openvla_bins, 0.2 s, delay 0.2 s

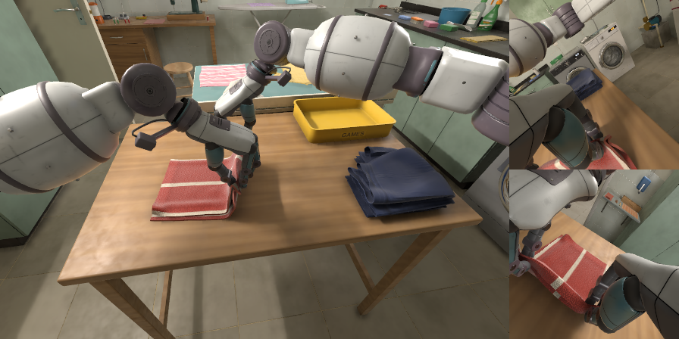R -44 -84 642, 9 74 67, -99 12 -1, 3, tips 23 43 154, 31 66 156, 6 67 153. L -30 22 519, 14 72 68, -99 16 3, 3, tips 20 -37 152, 30 -60 154, 6 -60 154. Base. Head -10 42. Camera 463, 0 -74 -67

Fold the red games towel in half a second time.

114 127 126 128 135 122 0 128 128 128 128 128 128 128 128 128 115 127 125 129 135 120 0 128 128 128 128 128 128 128 128 128 128 128 128 128 128
